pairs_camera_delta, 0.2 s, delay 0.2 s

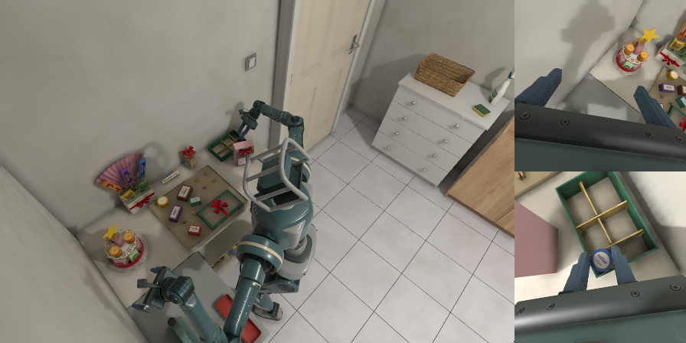R -99 -236 1920, -53 71 46, -49 -70 51, 33. L -368 385 1027, -72 22 66, 30 -76 58, 110. Base. Camera 1494, 2 -60 -80

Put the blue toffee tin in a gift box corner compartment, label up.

R: position x=-2 y=+14 z=+17 rotation rx=-0.4 ry=+0.0 rz=-0.1 grip=-1 | base forward=+0 left=+0 turn_left=+0.0
